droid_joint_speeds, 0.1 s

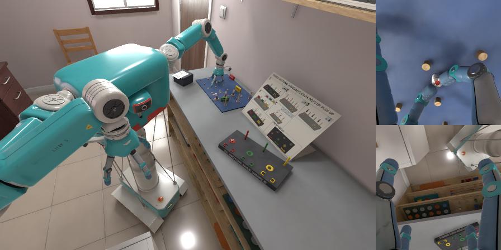R joints 82 70 -43 124 113 -109 -12, 339 -247 324, 0 0 -100, 0 100 0, 126, tips 0 -73 123, 72 0 123, 0 72 123, -72 0 123. L joints 61 108 -136 72 -23 38 -68, 114 776 16, -1 1 -100, 100 -1 -1, 10, tips 0 11 110, 92 0 112, 0 -12 111, -93 0 112. Torso joints 426. Base. Camera 629 -386 745, -40 59 -70, 82 57 2

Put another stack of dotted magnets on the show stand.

[0.00, 0.00, 0.00, 0.00, 0.00, 0.00, 0.00, 0.00, 0.000, 0.000, 0.000, 0.000, 0.000, 0.000, 0.000, 0.000, 0.000, 0.000, 0.000, 0.000, 0.00, 0.00, 0.00, 0.00, 0.00, 0.00, 0.00, 1.00, 0.000, 0.000, 0.000, -0.029, 0.000, 0.014, 0.000, 0.000, 0.000, 0.036, 0.000, 0.029, 0.000, 0.000, 0.000, 0.00]
